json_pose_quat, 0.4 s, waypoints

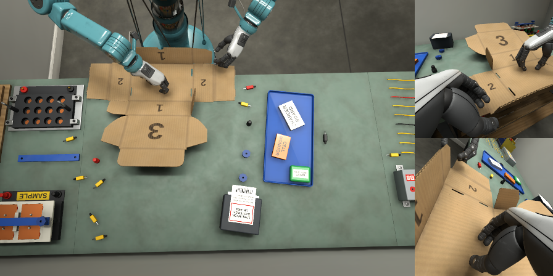R 444 -15 18, -2 -4 -100, 49 87 -5, 30, tips 15 24 124, 21 70 125, 5 70 125. L 343 212 47, -8 -61 -79, -100 7 5, 30, tips 15 -24 124, 21 -69 125, 4 -70 125. Base. Camera 898 159 1007, -24 1 -97, 2 100 0
{"right": {"position": [0.444, -0.015, 0.018], "rotation": [0.006, -0.256, -0.966, 0.023], "gripper": 0.030, "thumb": [0.015, 0.024, 0.124], "index": [0.021, 0.070, 0.125], "middle": [0.005, 0.070, 0.125]}, "left": {"position": [0.343, 0.212, 0.047], "rotation": [0.254, 0.649, -0.688, 0.205], "gripper": 0.030, "thumb": [0.015, -0.024, 0.124], "index": [0.021, -0.069, 0.125], "middle": [0.004, -0.070, 0.125]}, "base": [0.000, 0.000, 0.000]}

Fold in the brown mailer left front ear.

{"right": {"position": [0.442, -0.017, 0.011], "rotation": [0.008, -0.257, -0.966, 0.034], "gripper": 0.035, "thumb": [0.015, 0.025, 0.124], "index": [0.021, 0.078, 0.126], "middle": [0.004, 0.069, 0.125]}, "left": {"position": [0.347, 0.180, 0.039], "rotation": [0.215, 0.663, -0.699, 0.163], "thumb": [0.015, -0.025, 0.124], "index": [0.021, -0.068, 0.125], "middle": [0.004, -0.069, 0.125]}}
